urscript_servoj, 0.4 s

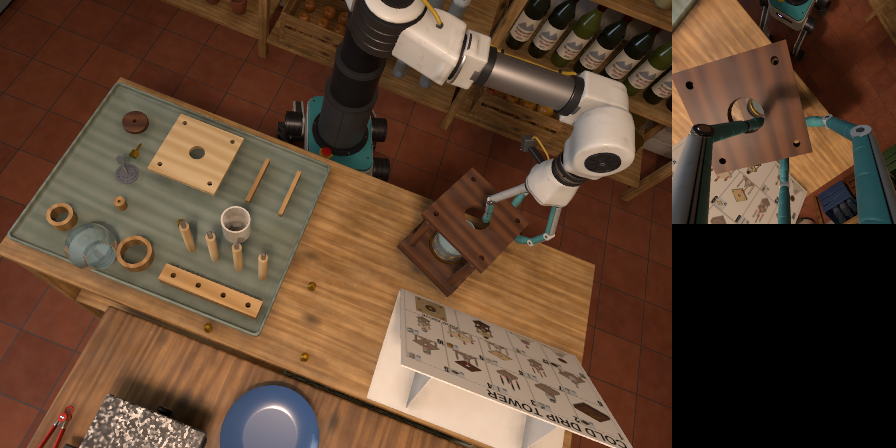R joints 82 -14 -91 61 82 -89 -13, 571 236 199, 0 -2 -100, 3 100 -2, 68, tips 0 -39 200, 35 21 200, -35 21 200. Torso joints 455. Base. Camera 952 -238 1037, -39 14 -91, 1 99 15
servoj([1.4313, -0.2491, -1.5804, 1.0612, 1.4296, -1.5464, -0.2229])
rq_move(156)
set_thumb([0.000, -0.039, 0.200])
set_index([0.035, 0.021, 0.200])
set_middle([-0.035, 0.021, 0.200])
set_torso([0.455])
set_base([0.000, 0.000, 0.0000])

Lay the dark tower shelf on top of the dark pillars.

servoj([1.4093, -0.2577, -1.5946, 1.0423, 1.4144, -1.5299, -0.2302])
rq_move(178)
set_thumb([0.000, -0.024, 0.197])
set_index([0.019, 0.011, 0.197])
set_middle([-0.018, 0.010, 0.197])
set_base([0.000, 0.000, 0.0001])
